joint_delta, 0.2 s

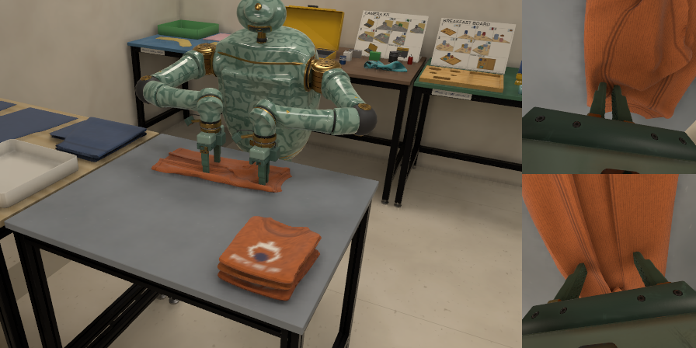R joints 97 13 -84 96 120 -116 24, 496 -5 21, -1 1 -100, -99 -11 0, 78. L joints 94 43 -80 107 122 -117 13, 519 192 22, -1 1 -100, -100 -1 1, 11. Torso joints 181. Base. Camera 1673 699 686, -81 -36 -45, -42 91 3

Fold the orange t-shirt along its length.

R499500500498499500498504 L501496501489499499493500 B500500500
